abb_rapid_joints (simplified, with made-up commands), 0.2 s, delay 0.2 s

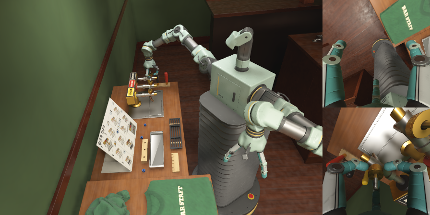R joints 33 108 -72 74 -81 71 144, 181 -752 203, 0 0 -100, 92 -38 0, 40, tips 0 -28 132, 24 14 132, -25 14 132. L joints 128 70 -95 120 -118 143 -35, 334 357 450, 0 0 -100, 84 -54 0, 142, tips 0 82 147, 71 -41 147, -71 -41 147. Torso joints 422. Base. Camera 849 687 1204, -35 -68 -65, -86 51 -8
T_ROB_R: MoveAbsJ [33.0,108.1,-71.7,73.6,-81.1,71.0,143.7], v10, fine, tool0;
T_ROB_R: g_MoveTo 39.7;
T_ROB_R: Set_thumb [0.0,-27.6,132.0];
T_ROB_R: Set_index [24.0,14.1,132.1];
T_ROB_R: Set_middle [-24.6,13.9,132.3];
T_ROB_L: MoveAbsJ [128.2,70.3,-94.5,119.9,-117.9,142.6,-34.6], v10, fine, tool0;
T_ROB_L: g_MoveTo 142.1;
T_ROB_L: Set_thumb [0.0,82.0,146.6];
T_ROB_L: Set_index [71.1,-41.0,146.5];
T_ROB_L: Set_middle [-71.1,-41.0,146.5];
Set_torso [421.7];
Set_base [0.0,0.0,0.0];

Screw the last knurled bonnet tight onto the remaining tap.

T_ROB_R: MoveAbsJ [34.0,107.7,-71.9,73.0,-81.8,72.2,84.0], v20, fine, tool0;
T_ROB_R: g_MoveTo 39.8;
T_ROB_R: Set_thumb [0.0,-27.5,132.0];
T_ROB_R: Set_index [23.4,14.0,132.1];
T_ROB_R: Set_middle [-24.4,13.6,132.0];
Set_base [-0.1,-0.2,0.0];
